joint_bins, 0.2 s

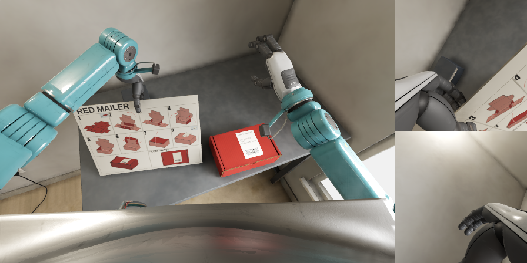R joints -2 32 -18 125 -29 -16 56, 476 -167 1276, 84 29 -45, 43 15 89, 73, tips 15 3 124, 21 91 125, 4 91 125. L joints 52 20 -53 73 39 -96 41, 489 182 1096, -51 7 -86, -86 -14 49, 28, tips 15 -25 124, 22 -68 126, 4 -68 125. Torso joints 567. Base. Camera 82 -3 1607, 50 -2 -86, -4 -100 0

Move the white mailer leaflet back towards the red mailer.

128 128 128 128 128 128 128 193 128 128 128 128 128 128 128 128 128 135 126 130 123 130 125 124 87 128 131 128 127 125 128 128 126 128 128 128 128 128
